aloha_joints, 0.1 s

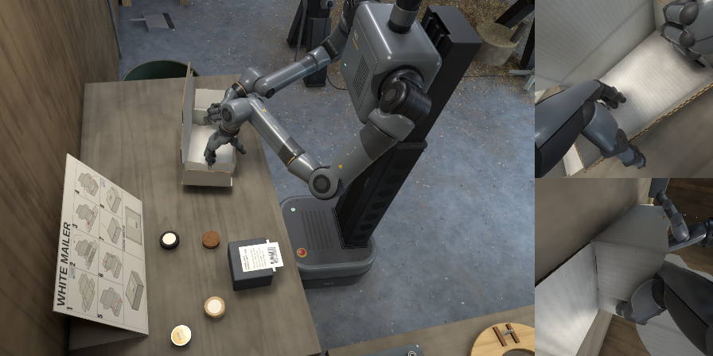R joints -6 33 -29 109 27 -18 -73, 558 -165 49, 88 -11 -46, 13 99 1, 0, tips 15 36 123, 24 49 124, 6 45 64, -14 43 56. L joints 29 19 -50 97 25 -90 50, 492 13 40, -39 4 -92, -91 13 39, 94, tips 17 8 123, 29 -101 125, 6 -102 125, -18 -102 121. Torso joints 710. Base. Camera 580 927 1105, -16 -59 -79, -99 13 10
[0.508, 0.337, -0.869, 1.693, 0.429, -1.563, 0.878, 0.97, 0.017, 0.008, 0.123, 0.029, -0.101, 0.125, 0.006, -0.102, 0.125, -0.018, -0.102, 0.121, -0.108, 0.584, -0.513, 1.905, 0.468, -0.310, -1.281, 0.00, 0.015, 0.036, 0.123, 0.024, 0.049, 0.124, 0.006, 0.045, 0.064, -0.014, 0.043, 0.056, 0.710, 0.000, 0.000, 0.000]

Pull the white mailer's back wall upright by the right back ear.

[0.515, 0.322, -0.861, 1.636, 0.481, -1.573, 0.860, 0.97, 0.017, 0.004, 0.123, 0.028, -0.101, 0.125, 0.006, -0.108, 0.125, -0.017, -0.102, 0.121, -0.072, 0.625, -0.527, 1.908, 0.520, -0.372, -1.241, 0.00, 0.019, 0.053, 0.117, 0.023, 0.033, 0.117, 0.006, 0.045, 0.064, -0.013, 0.043, 0.056, 0.708, 0.000, 0.000, 0.000]
